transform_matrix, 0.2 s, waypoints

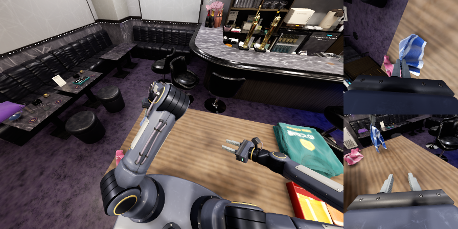R 411 -214 206, 44 75 -50, 86 -50 0, 41. L 494 309 224, -23 40 -89, 34 -82 -46, 3. Base. Camera 48 18 822, 63 16 -76, 25 -97 0
right matrix: 0.254 0.864 0.435 0.411 0.428 -0.504 0.750 -0.214 0.867 -0.004 -0.498 0.206; gripper: 0.041
left matrix: 0.910 0.343 -0.235 0.494 0.412 -0.820 0.397 0.309 -0.056 -0.457 -0.887 0.224; gripper: 0.003
base: 0.000 0.000 0.000

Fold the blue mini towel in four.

left matrix: 0.927 0.317 -0.201 0.489 0.370 -0.864 0.342 0.294 -0.065 -0.391 -0.918 0.258; gripper: 0.001
